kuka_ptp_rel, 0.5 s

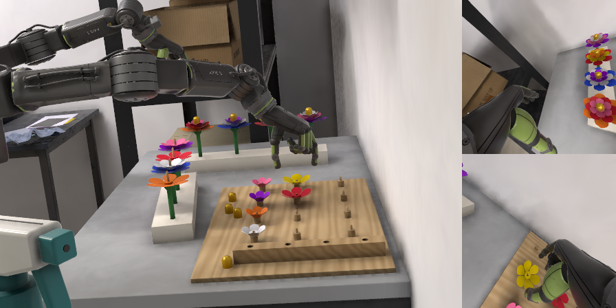R joints 96 49 -110 63 65 -59 69, 639 -463 75, 1 0 -100, 74 -67 1, 45, tips 16 5 125, 15 88 126, 7 43 74, -10 40 66, -22 40 59. L joints 99 12 -81 64 -116 80 -128, 646 36 236, 0 0 -100, -100 0 0, 96, tips 15 12 123, 21 -106 124, 4 -106 125, -13 -107 122, -28 -104 102. Torso joints 377. Base. Camera -356 -1619 482, 56 79 -24, 80 -59 -10

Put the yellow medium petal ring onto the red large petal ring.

R: PTP_REL {A1 -3.07, A2 -0.79, A3 -0.53, A4 -1.26, A5 -1.17, A6 2.85, A7 1.88}
L: PTP_REL {A1 -0.12, A2 0.03, A3 -0.05, A4 0.08, A5 -0.08, A6 -0.09, A7 0.08}
SET_torso({t1 1.2})
